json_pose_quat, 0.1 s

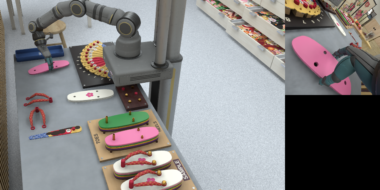R 464 -188 9, 0 2 -100, -22 97 2, 75, tips 13 -3 104, 18 85 105, 3 85 105. Base. Camera 495 1445 984, -28 -75 -60, -95 31 5
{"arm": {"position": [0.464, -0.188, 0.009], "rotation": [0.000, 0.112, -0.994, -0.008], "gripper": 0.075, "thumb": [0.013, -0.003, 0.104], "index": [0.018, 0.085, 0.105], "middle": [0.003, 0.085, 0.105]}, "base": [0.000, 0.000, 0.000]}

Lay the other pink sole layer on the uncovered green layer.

{"arm": {"position": [0.464, -0.188, 0.059], "gripper": 0.060, "thumb": [0.013, 0.000, 0.105], "index": [0.018, 0.082, 0.105], "middle": [0.004, 0.084, 0.105]}}
